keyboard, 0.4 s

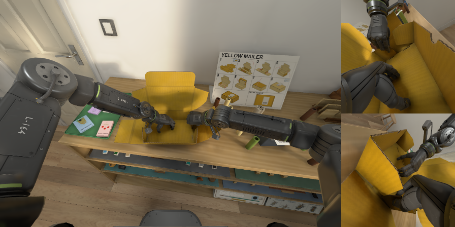R 112 537 405, 7 86 50, -99 0 15, 0, tips 12 33 104, 14 43 105, 6 38 53, -8 36 47, -18 35 43. L -26 568 383, 1 100 1, -94 1 -33, 56, tips 13 -5 104, 18 -73 105, 3 -74 105, -10 -74 102, -23 -74 92. Base. Head 0 49. Camera 582, 0 75 66, 100 0 0

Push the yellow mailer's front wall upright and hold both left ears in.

R> f1 w1 L> a2 r49 l1 x4 thumb 0 -1 1
